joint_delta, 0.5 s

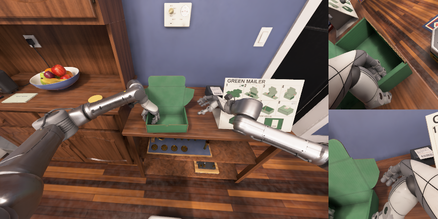R joints 39 64 -48 123 33 -39 108, 670 -157 945, 15 77 -62, 98 -20 -1, 74, tips 11 5 134, 25 96 135, 6 96 135, -12 97 132. L joints 57 44 -52 100 82 -79 -30, 651 135 829, 0 24 -97, -1 97 24, 30, tips 15 -28 134, 25 -73 135, 7 -75 135, -11 -76 131. Torso joints 658. Base. Camera 166 5 1365, 74 5 -67, 7 -100 0

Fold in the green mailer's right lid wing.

R500498500500497498500499t500501500i500500500m500500500r500500500 L504494499501498499507515t498508500i499491500m500491500r500491500 B500500500
